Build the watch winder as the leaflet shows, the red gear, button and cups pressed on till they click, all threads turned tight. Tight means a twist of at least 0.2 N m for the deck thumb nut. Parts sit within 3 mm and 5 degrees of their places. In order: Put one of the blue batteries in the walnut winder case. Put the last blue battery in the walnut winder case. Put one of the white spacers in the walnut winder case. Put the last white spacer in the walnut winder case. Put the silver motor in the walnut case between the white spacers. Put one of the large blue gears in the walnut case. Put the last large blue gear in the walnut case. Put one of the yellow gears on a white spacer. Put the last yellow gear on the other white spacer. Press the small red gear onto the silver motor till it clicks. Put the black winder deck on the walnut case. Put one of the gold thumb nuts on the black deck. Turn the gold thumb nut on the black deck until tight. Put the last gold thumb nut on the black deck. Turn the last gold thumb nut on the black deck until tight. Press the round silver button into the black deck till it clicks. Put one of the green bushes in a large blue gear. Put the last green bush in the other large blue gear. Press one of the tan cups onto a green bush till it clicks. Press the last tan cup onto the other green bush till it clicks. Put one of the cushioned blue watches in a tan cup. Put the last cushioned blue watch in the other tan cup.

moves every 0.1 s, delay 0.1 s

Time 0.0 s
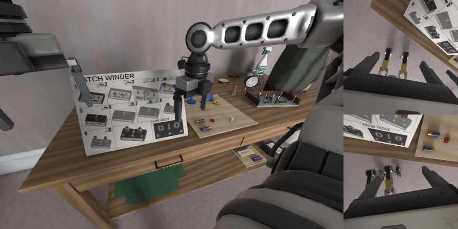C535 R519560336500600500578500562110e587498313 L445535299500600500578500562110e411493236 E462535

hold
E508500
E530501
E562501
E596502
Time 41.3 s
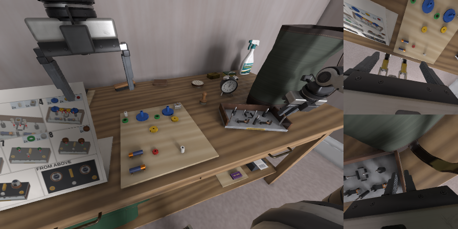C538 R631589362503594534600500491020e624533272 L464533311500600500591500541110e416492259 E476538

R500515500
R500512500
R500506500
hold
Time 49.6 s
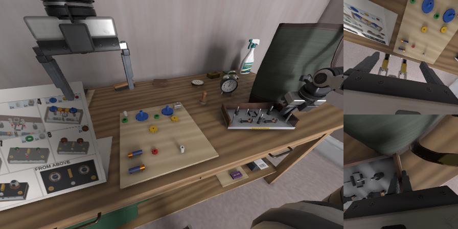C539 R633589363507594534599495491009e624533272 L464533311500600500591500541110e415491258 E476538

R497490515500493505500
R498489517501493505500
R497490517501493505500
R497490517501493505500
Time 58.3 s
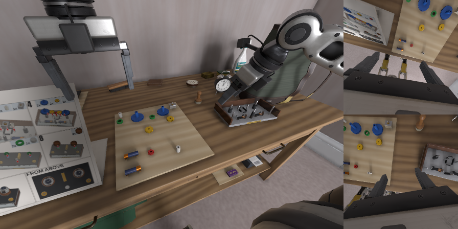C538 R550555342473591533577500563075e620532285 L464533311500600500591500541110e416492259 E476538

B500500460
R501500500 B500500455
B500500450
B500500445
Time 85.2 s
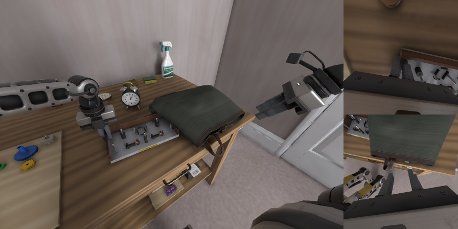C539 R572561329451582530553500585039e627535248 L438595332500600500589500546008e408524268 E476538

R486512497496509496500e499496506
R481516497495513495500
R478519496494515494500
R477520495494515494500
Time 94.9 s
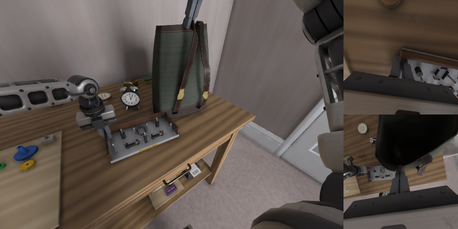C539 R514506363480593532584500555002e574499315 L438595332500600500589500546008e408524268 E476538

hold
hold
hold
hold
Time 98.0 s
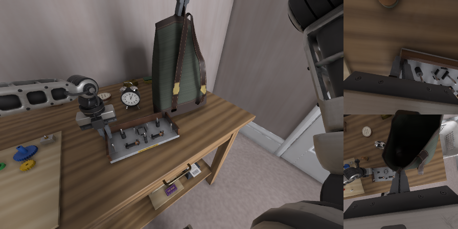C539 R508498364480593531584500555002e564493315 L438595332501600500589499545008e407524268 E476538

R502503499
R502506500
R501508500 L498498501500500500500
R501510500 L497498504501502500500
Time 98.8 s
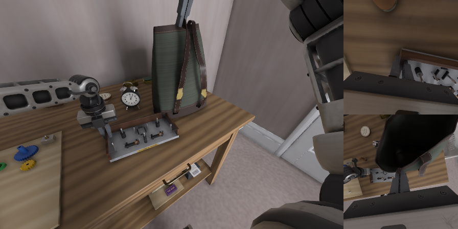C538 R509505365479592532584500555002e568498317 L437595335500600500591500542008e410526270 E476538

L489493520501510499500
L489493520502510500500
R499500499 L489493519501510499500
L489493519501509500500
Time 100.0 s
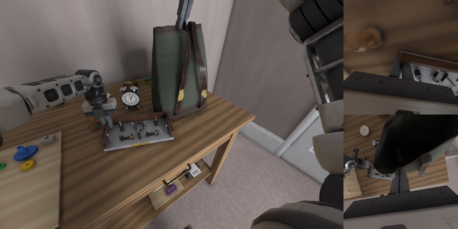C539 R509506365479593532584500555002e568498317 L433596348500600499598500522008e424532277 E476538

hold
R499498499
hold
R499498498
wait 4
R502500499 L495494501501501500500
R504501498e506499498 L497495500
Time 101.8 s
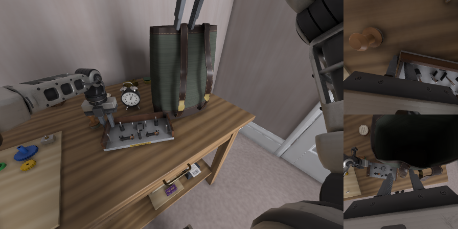C538 R511506364479592532584500555044e571499316 L433595348500600499598500522020e424532278 E476538

R500494499 L500493500
R501488497 L500485500
R502481496 L500477500
R503477495e494484492 L501473499
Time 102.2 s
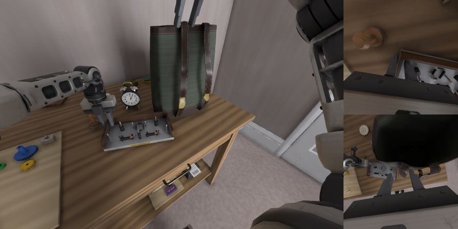C539 R511504364479593532584500555044e570497316 L433592348500600499598500522020e424530278 E476538

R505477492e497482489 L504471496500499500500
R508479487500500500500e503483487 L508472492500499500504
R512485481e513486486 L514474487500498500500
R515491475e521489484 L519477482500497500500
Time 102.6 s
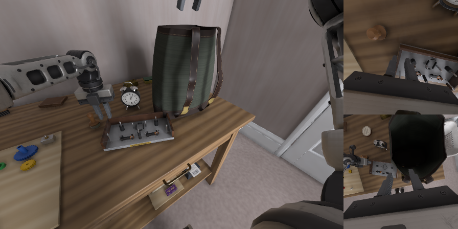C539 R513494360479593532584500555044e570491312 L435580347500600499597500523024e422523276 E476538

R516494472e524493484 L521479479500496500500
R515495473e522494485 L521480479500496500505
R512496479e517496488 L521479480500497500500
R509497485 L521480480500497500500
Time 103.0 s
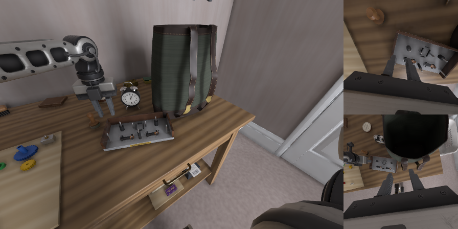C538 R520491349479592532584500555044e579487305 L443570339500600500596500528029e416515272 E476538

R505499492 L516485485500497500500
L510490490
L506495495
L503497497
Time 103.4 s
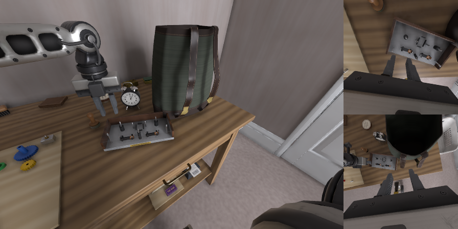C538 R522491345479593532584500555044e582487303 L450564332500600500595500531029e415510269 E476538

hold
L500499500500499500500
hold
L500500500
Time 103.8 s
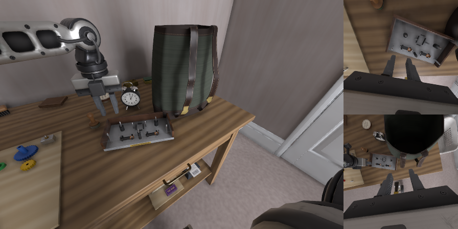C538 R522491345479593532584500555044e582487303 L451563331500600500595500532029e415509269 E476538

hold
hold
hold
hold
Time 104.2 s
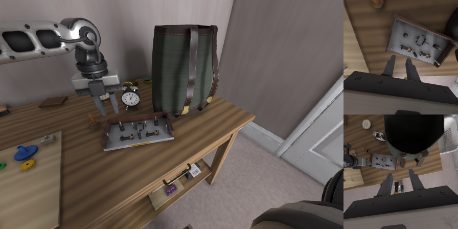C538 R522491345479593532584500555044e582487303 L451563331500600500595500532029e415509269 E476538

R500500501 L499501500
hold
L500501500
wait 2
E507500
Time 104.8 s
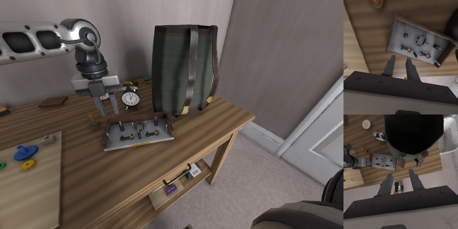C538 R522491345479593532584500555044e582487303 L451563331500600500595500532029e415510269 E476538

E530501
E563503
E597506
E622507
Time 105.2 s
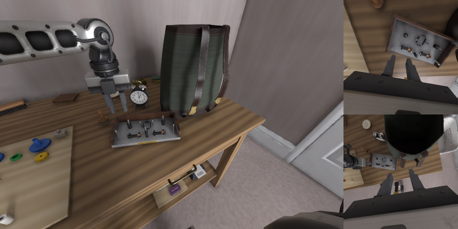C539 R534491343483593534589500546044e589487295 L462563336500600500598500522029e419510278 E482538

E633508
E627508
E606506
E572504
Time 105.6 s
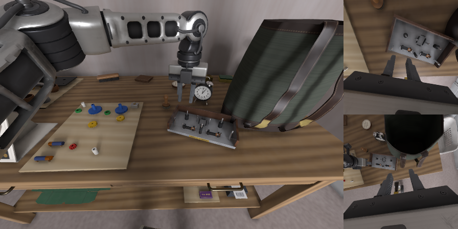C541 R588490311502593538600500494044e611486241 L522562342500600500595500469029e456509313 E513540

hold
hold
hold
hold
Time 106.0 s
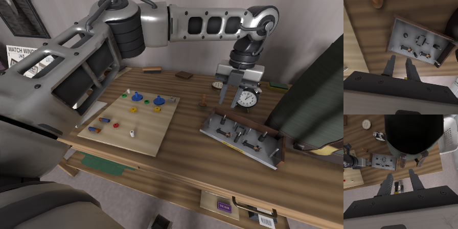C541 R605490288511593536595500470044e611486215 L549562334500600500585500447029e478509322 E527541

hold
hold
R500502499 L499500500
R499508497498500500500 L492501500500497500500
R499516493497500501500 L483502501500493500500
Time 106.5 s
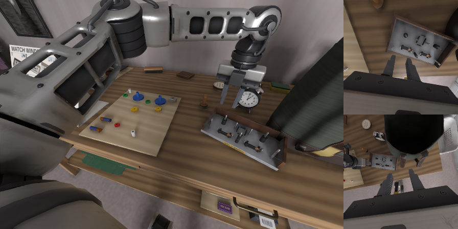C541 R606490287512593536595500470044e611486214 L549562333500600500585500447029e478509322 E527541

R497530487495500502500 L468504501500487500500e467494507
R496542482493500503500 L456506501500481500500e455492507
R495549480492500503500 L449506501500478500500
R495551479491500503500 L447506501499478500500
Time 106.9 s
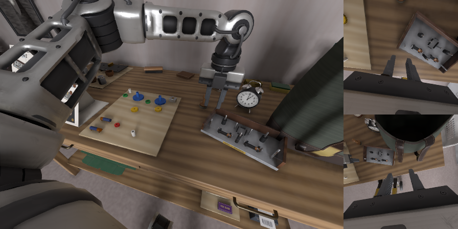C541 R604504281509596528595500470044e615492210 L534564334500600501594500467029e465506325 E527541

R495551478491500503500e512522483 L447507501499478500500
R495550478491500503500e510521483 L446507501500477500500
R495550478491500503500e509522485 L446506501500477501500
R495551479491500503500e508522487 L446507501499477501500
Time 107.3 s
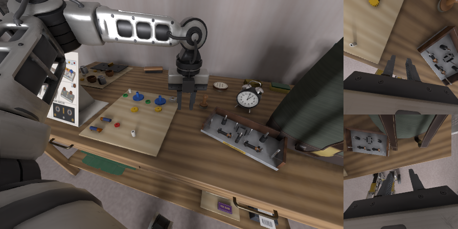C541 R602527272505599515595500470044e621502202 L511567334501600500600499500029e442507325 E527541

R496551479491500503500e507523488 L447507501500477501500
R496549480491500503500e505520489 L447507501500478500500
R497544484493500502500 L447507501500478500500
R497537490496500501500 L446506502500477501500
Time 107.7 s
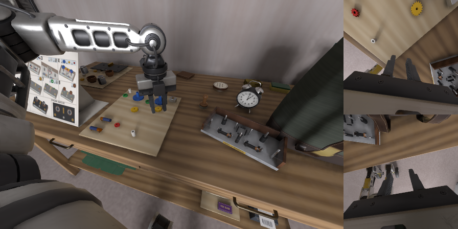C541 R600548263501600502595500470044e624511197 L488570335501600500594499534029e420511319 E527541

R499529494498500501500 L446507501500477501500
R500521498 L447507501499478500500
R500511499 L447507501499478500500
L446507502500477501500
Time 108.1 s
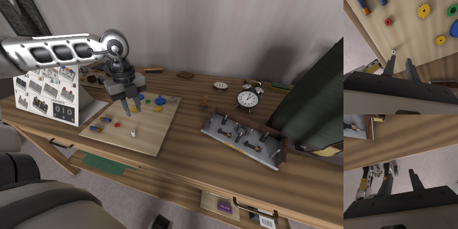C541 R600560261500600500595500470044e625517194 L465573335501600500578499563029e401521307 E527541

L446506501500477501500
L447506501500478501500
L447507502500477501500
L448509502500477501500e487529468
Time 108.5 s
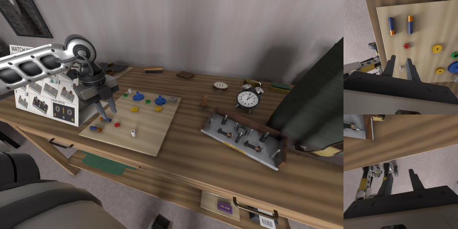C541 R600560260500600500595500470044e625517194 L442576335501600500552500585029e388534292 E527541

L455517501500481501500e491525472
L466524501500487500500e493514476
L480522501500493501500
L493515501
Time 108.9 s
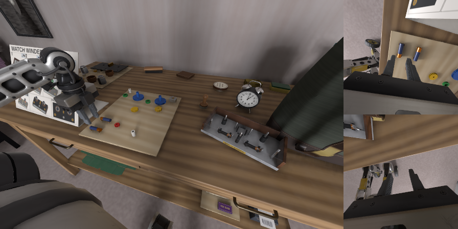C541 R600560260500600500595500470044e625517194 L424584336501600500529500596029e384543279 E527541

L500509501
L501505500500500500500
L501503500
hold
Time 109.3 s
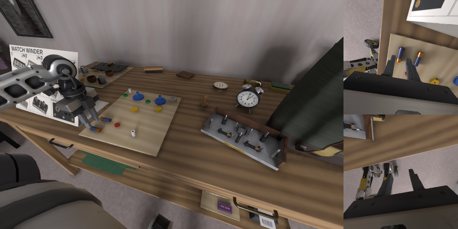C541 R600560261500600500595500470044e625517194 L424587336500600500528500596029e383543277 E527541

L500501500
hold
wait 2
L499506499
L499511499
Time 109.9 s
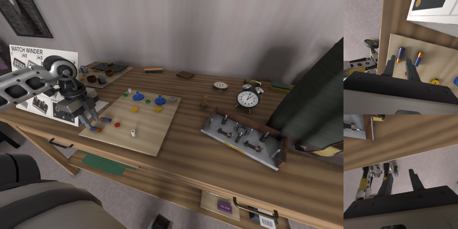C541 R600560261500600500595500470044e625517194 L424588336500600500528500596029e383543277 E527541

L499514499
L499514500
L499513500
L500510500
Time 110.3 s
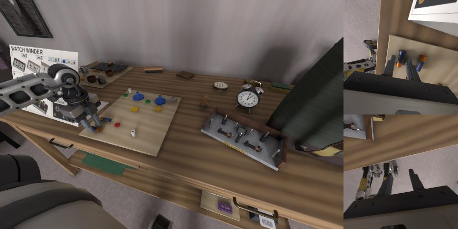C541 R600560261500600500595500470044e625517194 L423594336500600500528500596029e383544276 E527541

L500506500
hold
hold
L500500500500500500471
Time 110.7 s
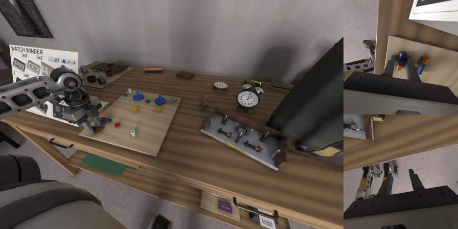C541 R600560261500600500595500470044e625517194 L423596336500600500528500596029e383543276 E527541

hold
hold
hold
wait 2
L500492500
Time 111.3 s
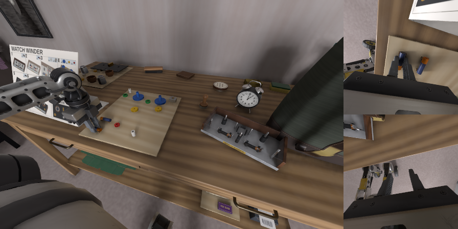C541 R600560261500600500595500470044e625517194 L423596336500600500528500596013e383543276 E527541

L501481500
L506467499e502501506
L514458498
L529463498500502500500
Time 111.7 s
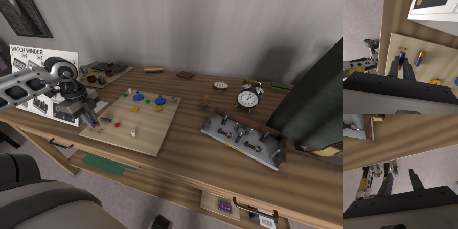C541 R600560261500600500595500470044e625517194 L425586335500600500528500596013e383544277 E527541

L543475497500504500500
L552487495500504500500
L555496494500504499500
L555500495500504499500
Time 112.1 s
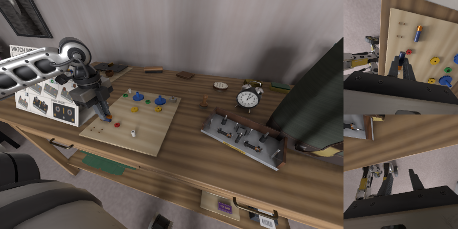C541 R600560261500600500595500470044e625517194 L444576334499600500533500595013e387536289 E527541

L555500495500504499500
L556500495500504499500e533471538
L556500495500504499500
L556500495500503499500
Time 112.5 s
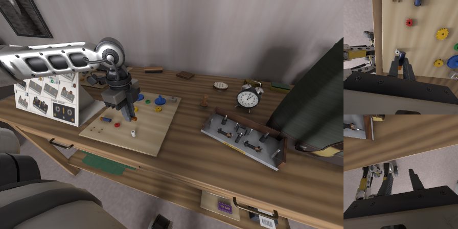C541 R600560260500600500595500470044e625517194 L468576331500600500538500592013e398524305 E527541

L556500494500503499500
L556500494500504499500
L556500494500504499500e552482524
L556500493500504499500e555485520
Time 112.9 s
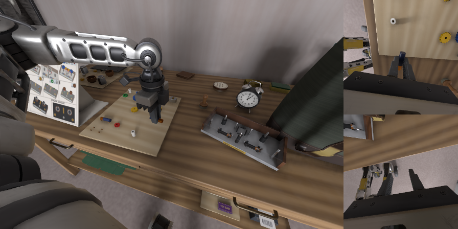C541 R600560261500600500595500470044e625517194 L491576329500600500543500590013e417515319 E527541

L555499493501504500500e555489516
L555500492500504499500e555492511
L555500492500504499500
L555500491500504499500
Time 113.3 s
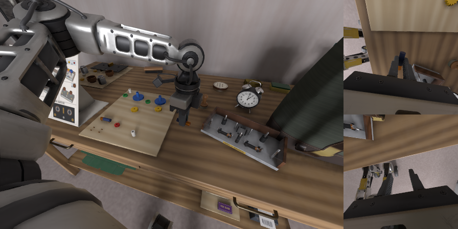C541 R600560260500600500595500470044e625517194 L515576325500600500548500587013e441509326 E527541

L555500490500504500500
L555499490500504499500
L554499490501505499500
L554499490501505499500
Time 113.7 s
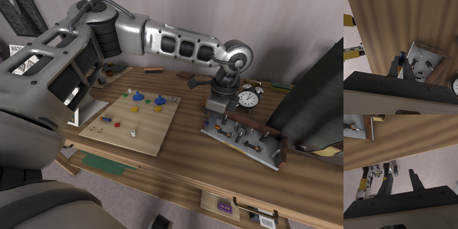C541 R600560261500600500595500470044e625517194 L539576321500600500554500584013e465509326 E527541

L555500490500504500500
L555501490500504500500
L553503491501504499500
L544513492501503499500
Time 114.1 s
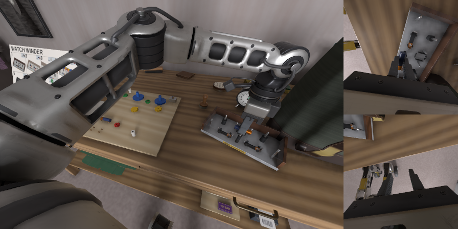C541 R600560261500600500595500470044e625517194 L563576316499600500559501581013e488513319 E527541

L533524494500503499500
L517524498
L505517501
L500509502
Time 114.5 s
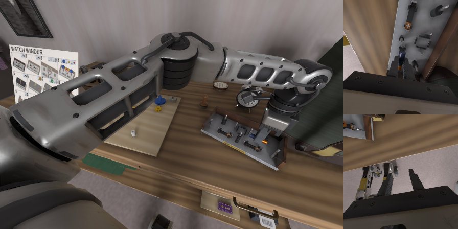C541 R600560261500600500595500470044e625517194 L574585314500600500562500579013e502521312 E527541

L500506501
hold
L500502500
hold
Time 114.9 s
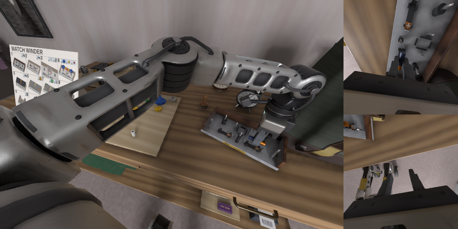C541 R600560261500600500595500470044e625517194 L574587314500600500562500579013e503522312 E527541

hold
hold
L499504500
L499508500e500500500
L499510500
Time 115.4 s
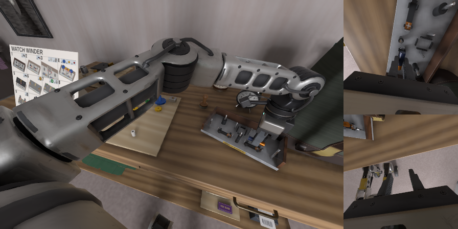C541 R600560261500600500595500470044e625517194 L574588314500600500562500579013e503523312 E527541

L500510499
L500512499
L500512500
L500513500
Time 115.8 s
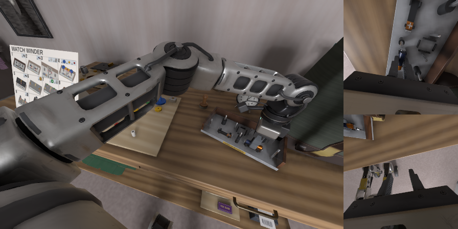C541 R600560261500600500595500470044e625517194 L574592314501600500562500579013e503524312 E527541

L500514500
hold
hold
L499511500500500501500
hold
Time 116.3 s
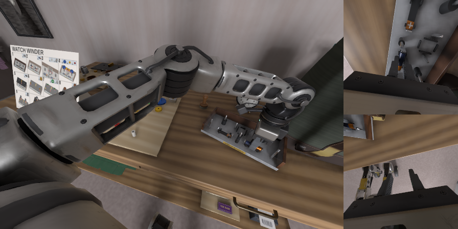C541 R600560261500600500595500470044e625517194 L575594314501600500562499579013e504525312 E527541

L499510500
L499508500
L499505500
L499503500
L499500500500500501510
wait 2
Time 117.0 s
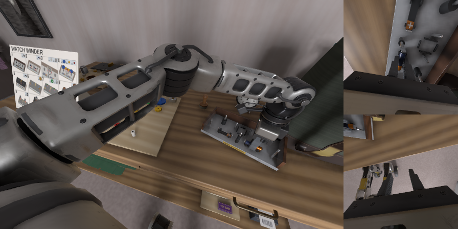C541 R600560260500600500595500470044e625517194 L574594314501600500562500579018e503525312 E527541

hold
L500499501
L500492501
L501482500
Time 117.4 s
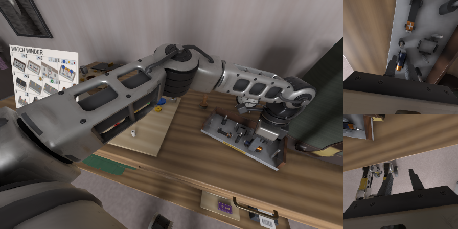C541 R600560261500600500595500470044e625517194 L574593314500600500562500579023e503525312 E527541

L501471500
L497465501
L479471505500498500500
L461480509500497500500
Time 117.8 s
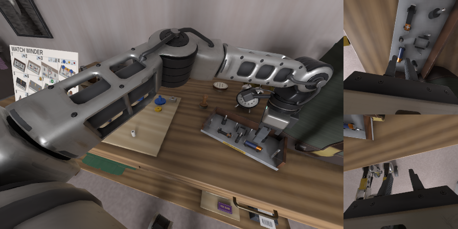C541 R600560261500600500595500470044e625517194 L573581314500600500561500579023e502519312 E527541

L449490513500496500500
L446497513500496500500
L445500514499496500500
L445501514499496501503e448490514
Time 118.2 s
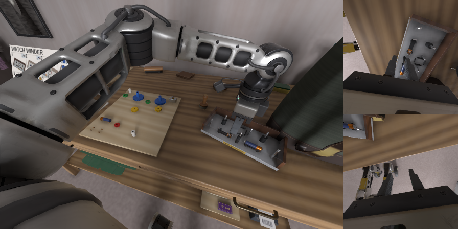C541 R600560261500600500595500470044e625517194 L552577319501600501557499582023e483512322 E527541

L445501514500496501500e448492510
R500500500 L445500513500496501500e447497507
L445500513499496500500e446500504
L445500513500496501500
